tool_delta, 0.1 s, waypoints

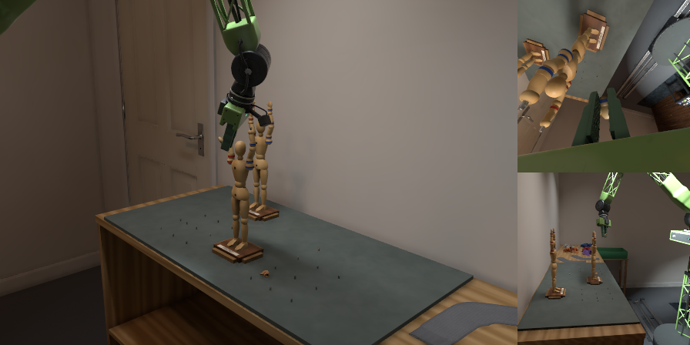R -84 303 1270, -28 92 26, -27 19 -95, 14. Base. Camera 1487, 0 28 96, 100 -1 0

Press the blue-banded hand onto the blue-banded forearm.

R486477451493481480486 B500500499
